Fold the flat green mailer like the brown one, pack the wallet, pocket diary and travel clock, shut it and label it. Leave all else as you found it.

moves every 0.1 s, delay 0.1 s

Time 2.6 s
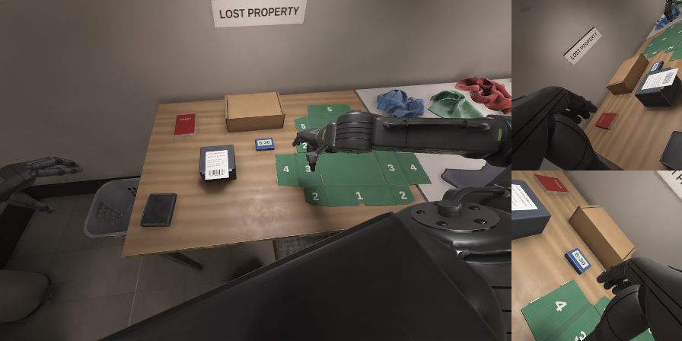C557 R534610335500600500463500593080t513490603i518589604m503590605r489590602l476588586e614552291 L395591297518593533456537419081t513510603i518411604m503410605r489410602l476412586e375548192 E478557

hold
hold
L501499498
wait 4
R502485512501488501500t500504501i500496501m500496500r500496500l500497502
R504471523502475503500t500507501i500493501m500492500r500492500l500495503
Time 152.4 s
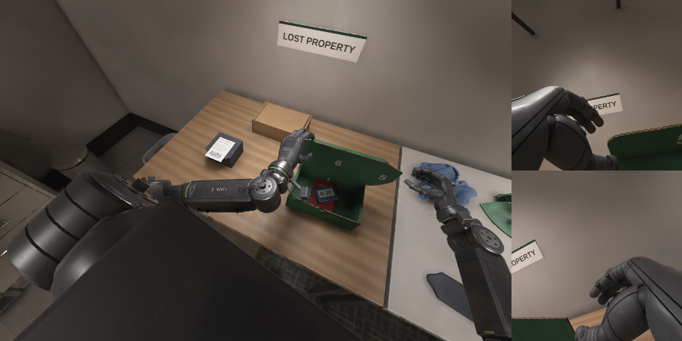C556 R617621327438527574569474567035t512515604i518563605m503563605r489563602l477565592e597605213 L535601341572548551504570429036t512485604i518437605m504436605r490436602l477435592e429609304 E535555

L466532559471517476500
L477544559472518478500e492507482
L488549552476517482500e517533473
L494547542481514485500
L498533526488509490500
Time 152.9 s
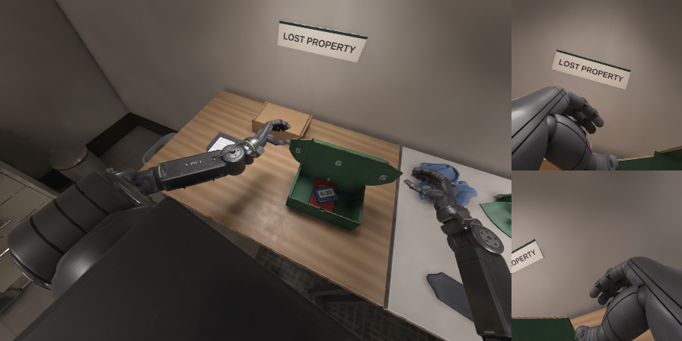C556 R618621327438527574569474567035t512515604i518563605m503563605r489563602l477565592e598605213 L524611361592535518503540408035t512485604i518437605m504436605r490436602l477435592e417602302 E535555

L499519512
L500508503
hold
hold
hold
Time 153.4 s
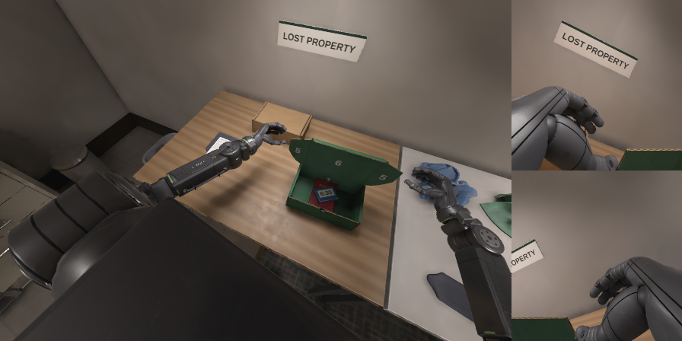C556 R617621327438527574569474567035t512515604i518563605m503563605r489563602l477565592e597604213 L523621370596527504496527404035t512485604i518437605m504436605r490436602l477435592e423609298 E535555

hold
hold
L500499498
L501499498
hold
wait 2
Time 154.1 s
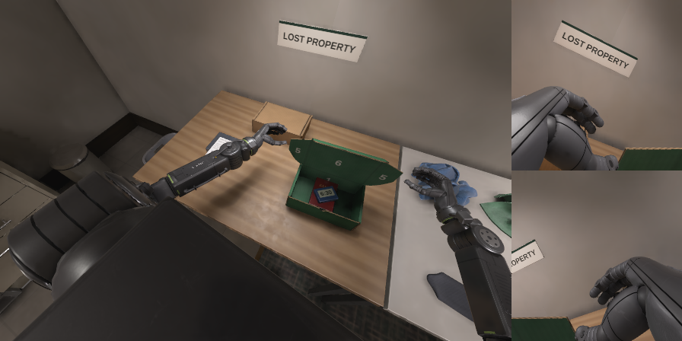C556 R618621327438527574569474567035t512515604i518563605m503563605r489563602l477565592e597605213 L523621370596527504497527404035t512485604i518437605m504436605r490436602l477435592e423610298 E535555

hold
R490499503t500502500r500499500l500498500 L508499494t500498500m500501500r500502500l500502500
R479499508t501507499i500497500m500499500r500497500l500496500 L516499489t501493499i500503500m500502499r500504500l500504500
R470499512501499500500t500503500m500496500 L524499485t500497500m500504500
R466499514t500504500i500498500m500499500r500496500l500496500 L528499483t500497500i500502500m500502500r500504500l500504500
R468499513t500500501i500499500m500499500l500499500 L525500485t500500501r500502500l500502500
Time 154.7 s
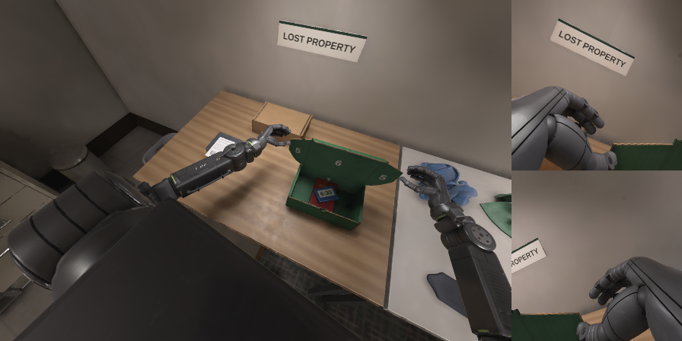C556 R613621329438527574569474567029t513520604i518561605m503562605r489561602l477562592e596606213 L527621367596527504497527404029t513480604i518439605m504438605r490439602l477438592e425610299 E535555

R474499510t500503500i500496500m500496500r500495500l500496500 L520499487t500497500i500504500m500505500r500504500l500504500
R483499506t500504500r500494500l500495500 L513499491t500496500r500505500l500505500
Rt500504500i500496500m500496500r500494500 Lt500495500m500505500r500505500l500505500
Rt500504500i500496500m500496500r500494500l500495500 Lt500496500i500504500m500505500r500505500l500505500
Rt500503500i500496500m500496500r500494500l500495500 Lt500496500m500505500r500505500l500505500
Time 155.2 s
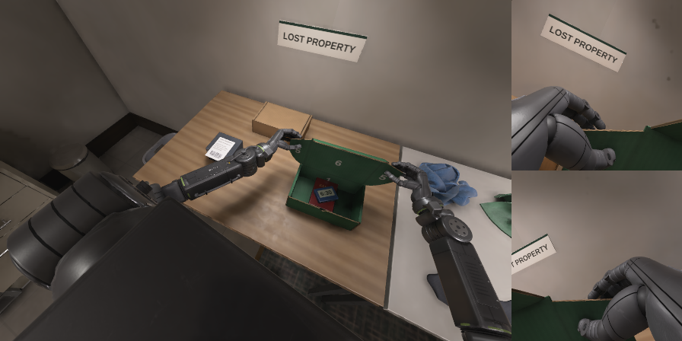C556 R604621333438526574569473568020t513523604i518556605m503557605r489553602l477556592e594607215 L535621363596527504497527404020t513477604i518444605m504444605r490446602l477444592e429612299 E535555

Rt500504500i500496500m500496500r500494500l500495500 Lt500496500i500504500m500505500r500505500l500505500
Rt500504500i500496500m500496500r500494500l500494500 Lt500496500i500504500m500505500r500505500l500505500
Rt500504500i500495500m500496500r500494500l500494500 Lt500496500i500504500m500505500r500505500l500505500
Rt500505500i500495500m500496500l500494500 Lt500495500i500504500m500505500r500505500l500505500
Rt500505500i500495500m500495500 Lt500495500i500504500m500505500r500505500l500504500
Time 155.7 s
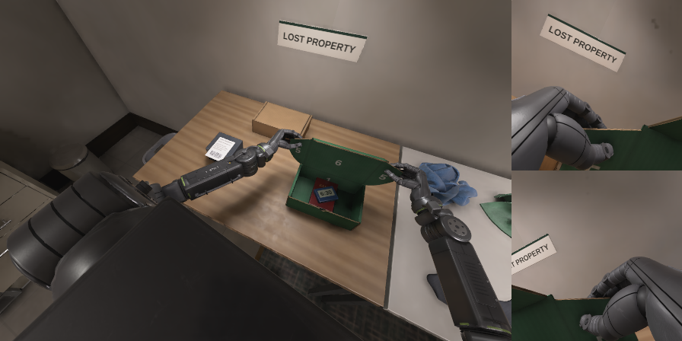C556 R603621333438526574569473568010t513528605i518550605m503551605r489544603l477548592e594607215 L535621363596527504497527404008t513471605i518449605m504452605r490453602l477452592e429612299 E535555

Ri500495500m500495500 Lt500495500i500504500m500505500l500503500
Rt500500499i500495500m500495500 Lt499500500i500504501l500500499
Ri500499499m500495500 Li500505500m500500499l500499500
Rt500509497i499496498m500500499r500498499 Lt500493498i500502499m500502499l499500500
Rt501516496i499495498m500500499l500499499 Lt501486495i499504497m500503498r500502499l500499500
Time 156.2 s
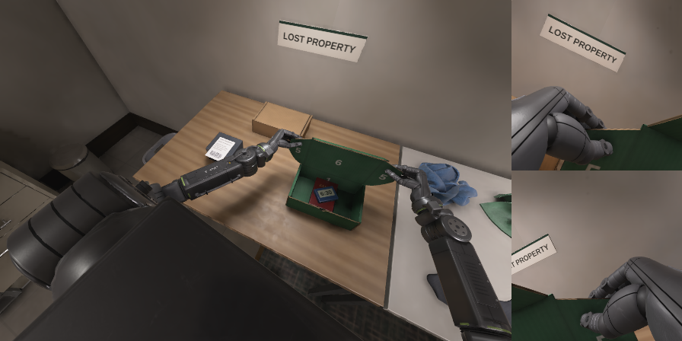C556 R603621333438526574569473568003t513529605i518545606m503544605r489542603l477544592e594607215 L535621363596527504497527404002t513470605i518454606m504457606r490458602l477455591e429612299 E535555

Rt502519494i499493497m500499498 Lt502481493i499506497m500505498l500501500
R500499499500501500500t501516494i500492497r501497499 L499500499500498500500i499507497r500503499
R498499497500507500500i500491496 L499500497500492500500t501485494
R496499494500514500500 L498500493500485500500m500506497
R493499491500524500500 L498500489500476499500r501504498e518521468
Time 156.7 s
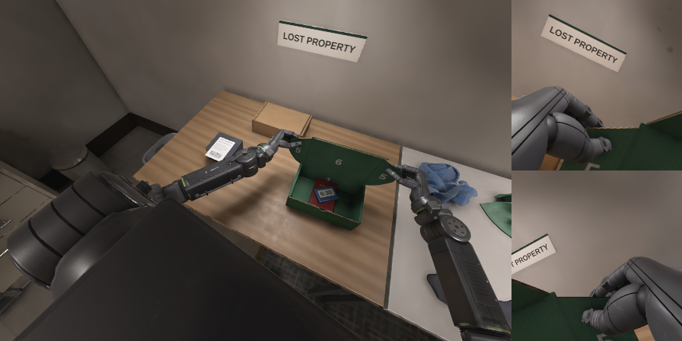C556 R603621333439526575570473567000t513533604i518545605m503544604r489541602l477544591e594608214 L535621363596527506499527404000t513466604i517453605m503456606r489458603l477455592e429612298 E535555

R491499489500531500500e487512481 L498500486500469499500
R489499488500534500500 L499500484500466499500
R487500489500533500500 L500500484500466500500
R485500490500532500500 L502500483499467500500e548520455
R483500491500530500500 L504501482499469500500e545513469
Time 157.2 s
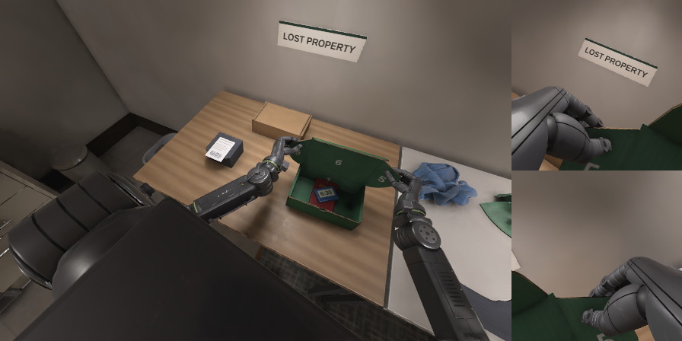C556 R601621331471527592589473536000t513533604i518545605m503544604r489542603l477545592e589612208 L535621359587526541534527410000t513466604i517454605m503456606r489457603l476454592e440622283 E535555

R478500492500527500500 L508501479499473499500e541508482
R473500494500523500500t501514495r501496498l501499500 L513501477500477499500e537505490
R470501497500517501500 L517501477500483499500t500486495l501502499e534503492
R470502497501511501500 L517502477500489499500
R473507490 L510508474500494500500t499488495i500509496m501507496r501502499
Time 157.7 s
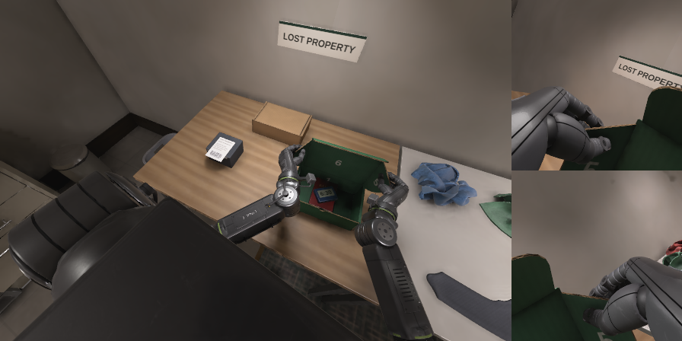C555 R595622328505527596596473503000t514535604i519547606m503544604r490540602l478544591e573621211 L537622353567527569563527428000t514465604i517453605m503456606r489459602l477455592e455626275 E535555

R478513481 L501514471
R481519476t498511495r499500500l499500500 L494519470
R483523476 L491523471t497488495i499509497m501506497r500499500l500499500
R485527479 L491526475
R487528482t497510497r501499500 L493528478
